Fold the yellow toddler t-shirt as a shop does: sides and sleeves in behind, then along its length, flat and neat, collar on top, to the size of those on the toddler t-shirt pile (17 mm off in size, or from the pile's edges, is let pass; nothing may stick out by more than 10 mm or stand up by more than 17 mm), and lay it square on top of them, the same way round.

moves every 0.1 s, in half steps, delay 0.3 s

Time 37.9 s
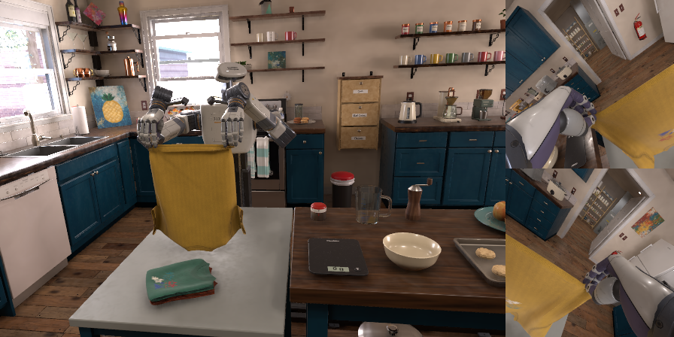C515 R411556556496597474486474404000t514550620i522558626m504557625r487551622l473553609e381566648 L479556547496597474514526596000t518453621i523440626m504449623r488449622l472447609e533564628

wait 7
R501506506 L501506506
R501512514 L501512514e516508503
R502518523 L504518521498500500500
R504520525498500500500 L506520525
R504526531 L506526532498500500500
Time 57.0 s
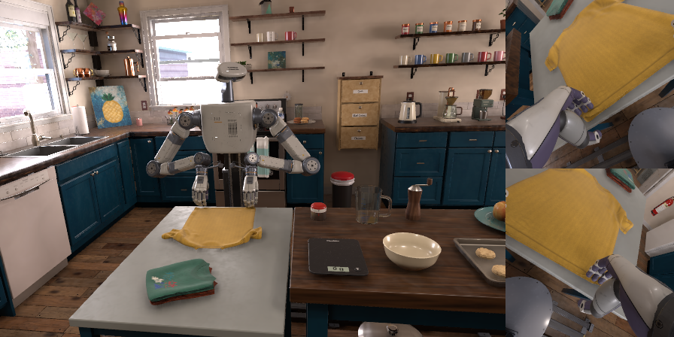C515 R433659680503597522486523404047t515516624i521578626m504577625r487578622l472580609e361625727 L491659671503598522514478597047t515484624i521422626m504422625r488422622l473420609e575622698

R492492452496500501500 L495492450
R491490450 L494490452498500502500
R489488451496500501500 L499488451496500501500
R485486448e494490468 L501486449496500501500
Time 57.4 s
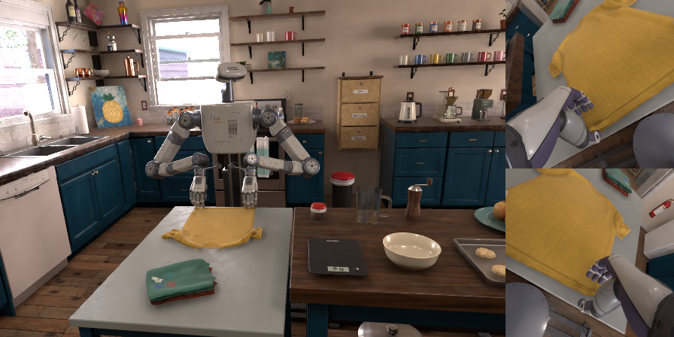C515 R432657671503598520486521403047t515516624i521578626m504577625r487578622l472580609e361625723 L490657662503598520514480597047t515484624i521422626m504422625r488422622l473420609e573623692

R482484444494500501500e490486468 L504484442494500501500
R477482439494500501500 L507482438
R473480436494500501500 L514478433494500501500
R469476433494500501500 L516476432494500501500
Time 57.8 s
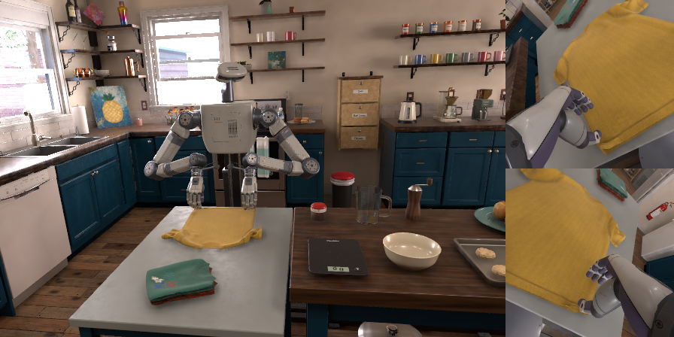C515 R430655662503598518486519403047t515516624i521578626m504577625r487578622l472580609e361624717 L490655654503598518514482597047t515484624i521422626m504422625r488422622l473420609e572622687

R466474431494500501500 L521476431494500501500
R462472428494500501500 L521474427494500501500e514474470
R460472428492500501500 L524472425492500501500
R458472427492500501500 L526470425492500501500
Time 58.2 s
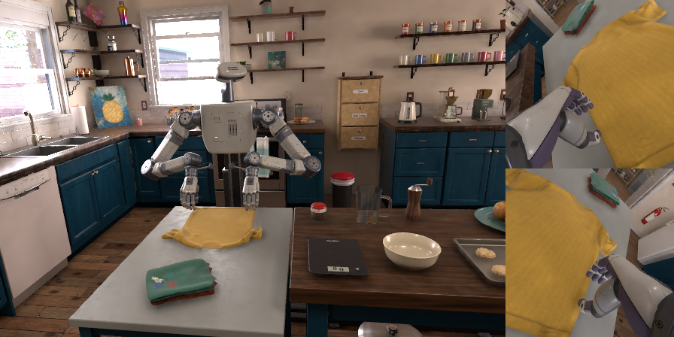C515 R424650648502599514486514402047t515516624i521578626m504577625r487578622l472580609e359621711 L493651639502599514514486598047t515484624i521422626m504422625r488422622l473420609e573619682

R458472429492500501500 L525472427492500501500
R458472429492500501500 L525472427491500503500
R460472432492500501500 L527472430
R463474436494500501500 L526474434494500501500
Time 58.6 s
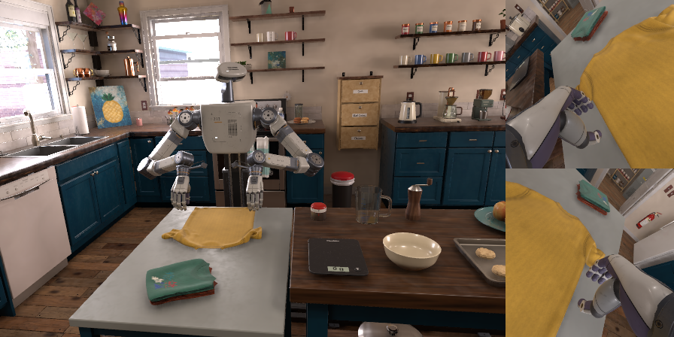C515 R416645633501600509486509401047t515516624i521578626m504577625r487578622l472580609e356617705 L497645624502600509514491599047t515484624i521422626m504422625r488422622l473420609e575614677

R464474441494500501500e491478474 L524474437494500501500
R466476443494500501500 L523476441494500501500
R469480450494500501500 L519478449494500501500
R473482457 L518482455494498501500
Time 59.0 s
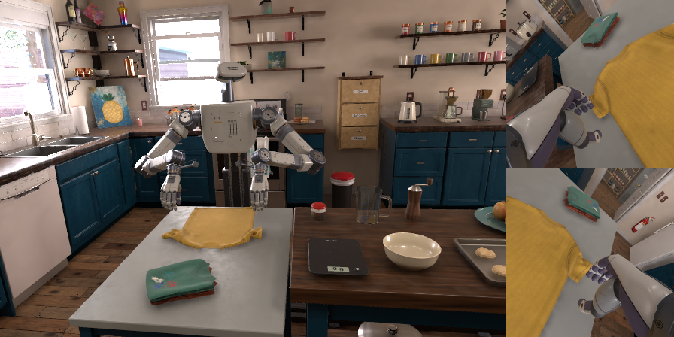C515 R408640620501600505486505401047t515516624i521578626m504577625r487578622l472580609e355614700 L502640610501600505515495599047t515484624i521422626m504422625r488422622l473420609e576610673

R480484466496502501500 L515486464
R485488473 L511488472496500501500
R491494484 L505492483
R495498493
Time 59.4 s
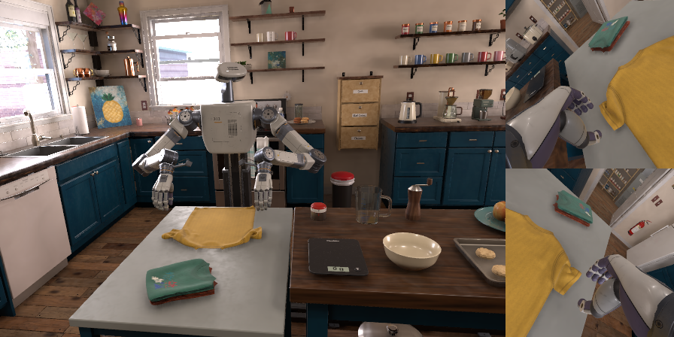C515 R402636610500600502486502401047t515516624i521578626m504577625r487578622l472580609e353610696 L506636600500600501514499599047t515484624i521422626m504422625r488422622l473420609e577607670

L500500500
hold
hold
R503508496502500500500 L499508496504500499500
R503516492504500499500 L497516493506500499500
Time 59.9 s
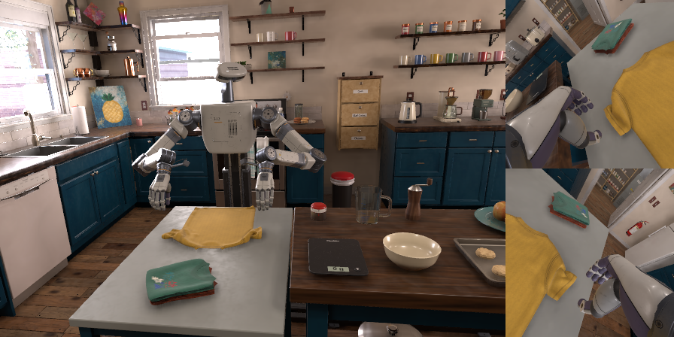C515 R400634607500600500485500401047t515516624i521578626m504577625r487578622l472580609e353610694 L507635597500600500514500599047t515484624i521422626m504422625r488422622l473420609e577606669

R504524487509500497500 L496526489509500497500
R503530484513500498500 L494530487511500498500
R503536482514500499500 L495534483514500499500
R506540481514500499500 L493538482514500499500
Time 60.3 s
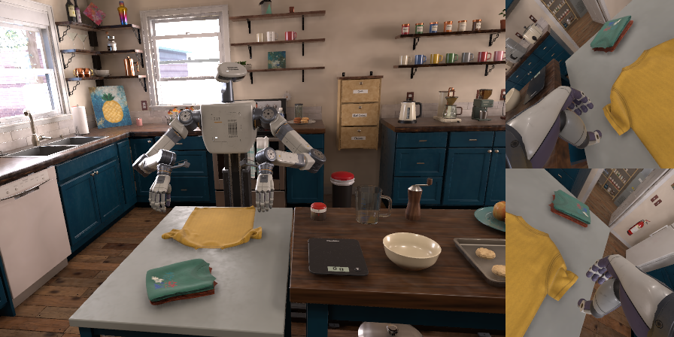C515 R400636606500600502485502401047t515516624i521578626m504577625r487578622l472580609e354610693 L507637596500600503514497599047t515484624i521422626m504422625r488422622l473420609e576607668

R506542481514500499500 L493542482514500499500
R506542481514500499500 L493544482514500499500
R503540482513500498500 L495540483513500498500e479502482
R505538485511500498500 L494538487511500498500
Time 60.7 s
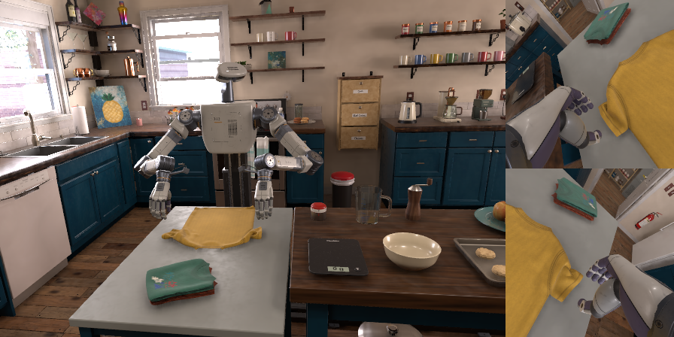C515 R401644603502599512485512402047t515516624i521578626m504577625r487578622l472580609e358611690 L505644593502599512514488598047t515484624i521422626m504422625r488422622l473420609e572608665

R504534489508500499500 L498534489509500497500
R503530492504500499500 L497530493
R501526496 L498526498
R500522500 L500522500
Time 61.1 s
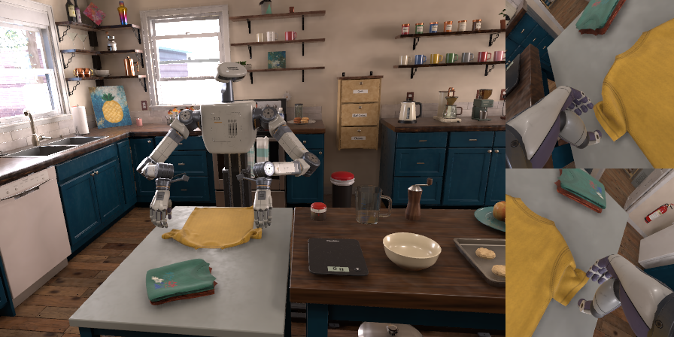C515 R402652600503598521486521403047t515516624i521578626m504577625r487578622l472580609e362612685 L504652591503598521514479597047t515484624i521422626m504422625r488422622l473420609e567609662

R500520500 L500520500500500500500
R500518500 L500518500
R500518500 L500520500
R500518500 L500518500
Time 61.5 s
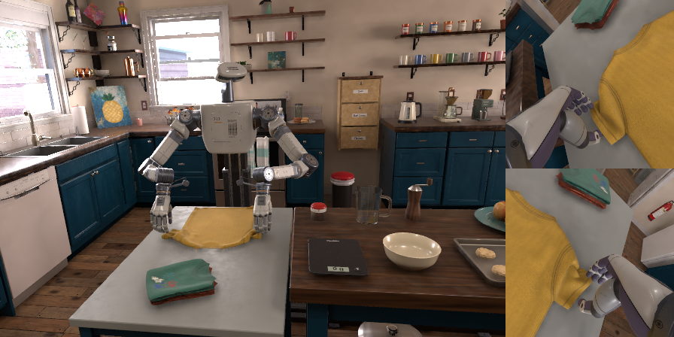C515 R402656599503597522486522404047t515516624i521578626m504577625r487578622l472580609e364614685 L504657590503597522514478596047t515484624i521422626m504422625r488422622l473420609e565611662

R500516500 L500516500
R500514500 L500512500
R500510500 L500510500
R500508500 L500508500
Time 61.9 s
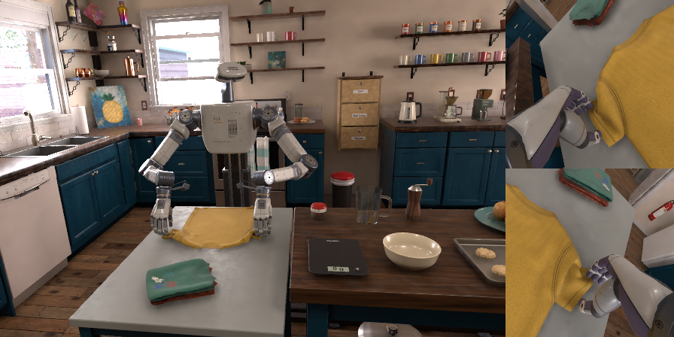C515 R403660599503598522486522404047t515516624i521578626m504577625r487578622l472580609e365615686 L504660590503597522514478596047t515484624i521422626m504422625r488422622l473420609e564612662

hold
hold
hold
hold
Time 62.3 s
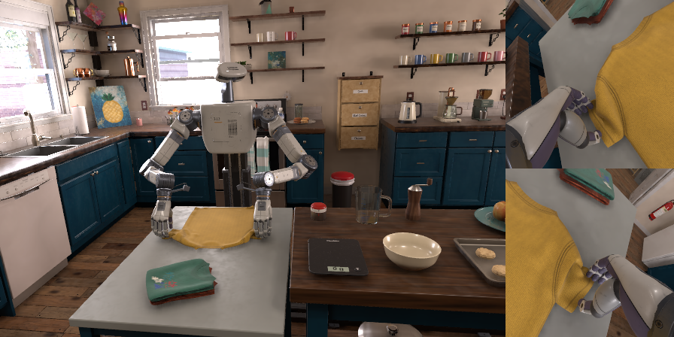C515 R402662599503598522486522404047t515516624i521578626m504577625r487578622l472580609e365615686 L504662590503597522514478596046t515484624i521423626m504422625r488422622l473420609e564612663

R498502500 L504504501
R496502499m501501500 L506504499i500499499
R492502499 L510502500
R490500498 L513502498
R488500498 L515502497i499498500
R488500498 L517502497
